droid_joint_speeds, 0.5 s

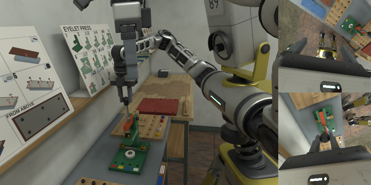R joints 139 39 -127 100 125 -84 157, 425 -202 1124, 0 0 -100, -93 36 0, 31. L joints 161 18 -131 70 -28 109 -143, 376 147 1347, 0 0 -100, 0 -100 0, 110. Torso joints 426. Base. Camera 370 530 1429, -1 -94 -35, -100 4 -8

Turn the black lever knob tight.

[-0.05, 0.02, 0.07, 0.00, -0.04, -0.04, -0.30, 0.58, 0.00, 0.00, 0.00, 0.00, 0.00, 0.00, 0.00, 0.00, 0.000, 0.000, 0.000, 0.000]
